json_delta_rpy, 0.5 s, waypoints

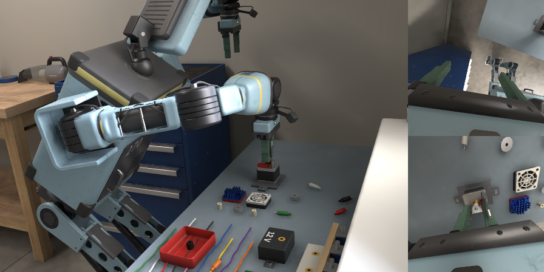R 508 54 85, -1 0 -100, -10 -99 0, 28. L 309 417 342, 0 0 -100, 0 -100 0, 110. Base. Camera 783 -1174 599, -34 88 -33, 94 33 -9

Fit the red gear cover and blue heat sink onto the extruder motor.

{"right": {"position": {"x": 0.0, "y": 0.0, "z": 30.0}, "rotation": {"roll": 0.1, "pitch": -0.4, "yaw": 0.0}}, "left": {"position": {"x": -0.1, "y": 0.0, "z": 0.1}}, "base": {"forward": -0.3, "left": -0.1, "turn_left": 0.0}}
